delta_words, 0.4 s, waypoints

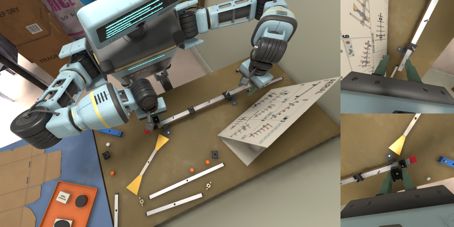R -120 611 256, 0 100 0, -95 0 -31, 27. L 277 586 375, 0 100 0, -52 0 85, 45. Base. Camera 779, -8 91 41, 100 9 0

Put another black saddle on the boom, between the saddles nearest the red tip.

R left 1 tipaway 0 close 26 L left 1 tipaway 0 B513555532
